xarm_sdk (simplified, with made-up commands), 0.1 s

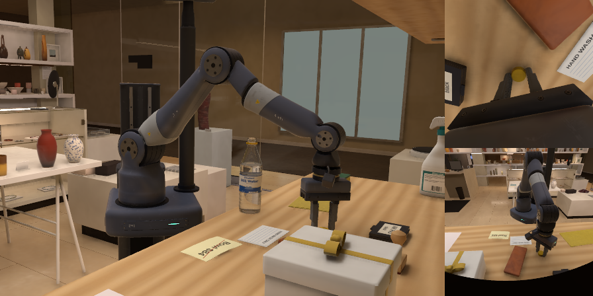R 431 431 928, 0 0 -100, -10 -100 0, 33. Camera 1355 -24 1276, -97 21 -15, 21 98 2
arm.set_servo_cartesian([431.4, 430.5, 927.6, 179.7, -0.1, -5.5])
arm.set_gripper_position(253)

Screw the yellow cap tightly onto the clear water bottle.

arm.set_servo_cartesian([431.1, 431.2, 927.7, 180.2, 0.1, -5.5])
arm.set_gripper_position(0)
